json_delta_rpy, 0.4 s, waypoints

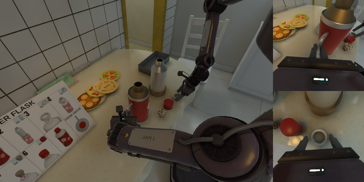R 305 -256 29, 42 -6 -90, -14 -99 0, 74. L 570 16 127, 13 -87 -47, -99 -14 0, 11. Base. Camera 415 413 689, 17 -70 -70, -98 -20 -4

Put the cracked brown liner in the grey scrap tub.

{"right": {"position": {"x": 30.8, "y": 35.7, "z": 71.8}, "rotation": {"roll": 0.4, "pitch": -12.2, "yaw": 6.2}}, "left": {"position": {"x": -0.2, "y": -0.4, "z": 0.4}, "rotation": {"roll": -0.2, "pitch": -0.2, "yaw": 0.0}, "grip": 0.00}}
